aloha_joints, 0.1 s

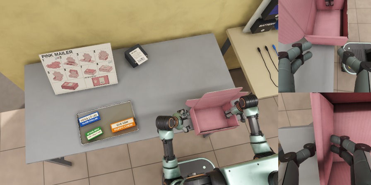R joints 0 -5 106 -4 -107 -90, 406 -211 840, -3 2 -100, 2 100 2, 18, tips 0 -17 144, 12 18 144, -12 18 145. L joints -3 6 120 49 -102 17, 407 102 961, 11 -67 -74, -99 -2 -13, 52, tips 0 35 146, 12 -34 147, -12 -34 147. Torso joints 788. Base. Camera 145 444 2185, 37 -9 -93, -21 -98 1
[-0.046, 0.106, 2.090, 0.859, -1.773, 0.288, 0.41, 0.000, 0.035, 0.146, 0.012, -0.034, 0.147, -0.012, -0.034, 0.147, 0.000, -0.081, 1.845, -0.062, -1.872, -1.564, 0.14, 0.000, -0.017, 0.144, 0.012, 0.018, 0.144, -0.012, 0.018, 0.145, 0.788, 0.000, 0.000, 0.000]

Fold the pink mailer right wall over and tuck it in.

[-0.045, 0.104, 2.090, 0.857, -1.774, 0.288, 0.42, 0.000, 0.035, 0.146, 0.012, -0.034, 0.147, -0.012, -0.034, 0.147, -0.002, 0.036, 1.837, 0.194, -1.860, -1.497, 0.02, 0.000, 0.004, 0.134, 0.012, 0.005, 0.140, -0.012, 0.001, 0.140, 0.788, 0.000, 0.000, 0.000]
